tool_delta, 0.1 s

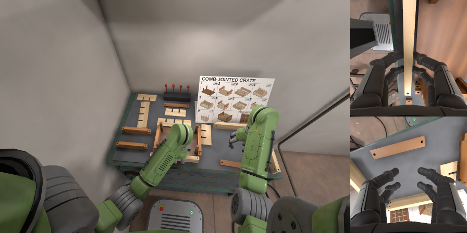R 325 673 296, 0 100 0, -93 0 37, 39, tips 18 -28 147, 18 28 147, -18 28 147, -18 -28 147. L 22 731 257, 0 100 0, 10 0 100, 12, tips 18 13 146, 18 -15 146, -18 -14 146, -18 13 146. Base. Head 6 54. Camera 796, 0 81 58, 100 0 0

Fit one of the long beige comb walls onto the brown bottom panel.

R500500500500500500501t500500500i500500500m500500500r500500500 L500501469500500499488t500478489i500532482m500530483r500470483 B500500500
